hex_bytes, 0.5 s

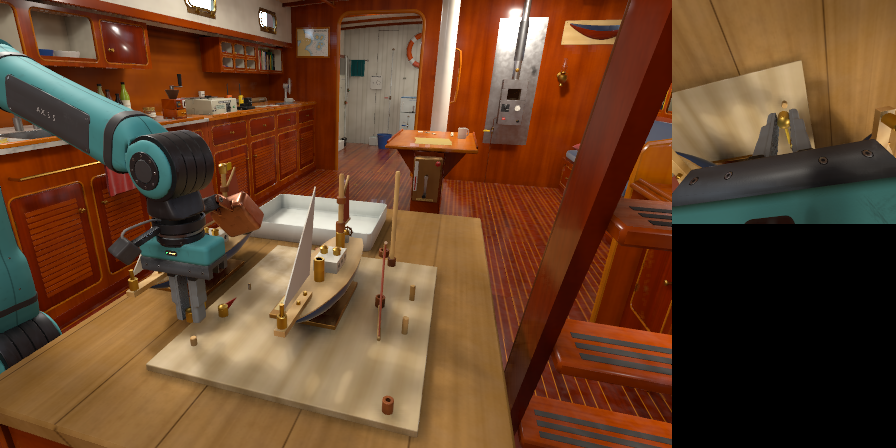R -213 333 511, 0 100 0, -96 0 29, 16. Base. Camera 1224, 1 35 94, 100 -2 0

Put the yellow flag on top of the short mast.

5B66A832B7F18157FEE78800800800
